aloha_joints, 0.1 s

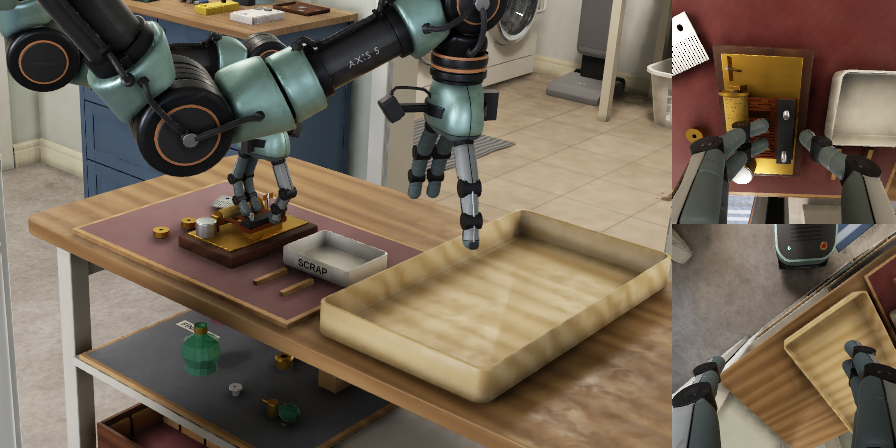R joints 30 -10 87 -10 -117 -89, 564 -184 257, 0 1 -100, 0 100 1, 126, tips 0 -75 146, 12 74 147, -12 74 147. L joints 7 13 83 13 -90 121, 467 315 71, 0 1 -100, 54 -84 -1, 33, tips 0 26 145, 12 -25 147, -12 -25 147. Torso joints 889. Base. Camera 124 -1253 693, 26 89 -37, 96 -27 4
[0.124, 0.223, 1.457, 0.225, -1.574, 2.119, 0.26, 0.000, 0.026, 0.145, 0.012, -0.025, 0.147, -0.012, -0.025, 0.147, 0.526, -0.175, 1.516, -0.173, -2.034, -1.557, 1.00, 0.000, -0.075, 0.146, 0.012, 0.074, 0.147, -0.012, 0.074, 0.147, 0.889, 0.000, 0.000, 0.000]

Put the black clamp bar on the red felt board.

[0.125, 0.223, 1.454, 0.224, -1.570, 2.118, 0.25, 0.000, 0.024, 0.145, 0.012, -0.022, 0.147, -0.012, -0.022, 0.147, 0.526, -0.175, 1.516, -0.173, -2.034, -1.557, 1.00, 0.000, -0.075, 0.146, 0.012, 0.074, 0.147, -0.012, 0.074, 0.147, 0.889, 0.000, 0.000, 0.000]
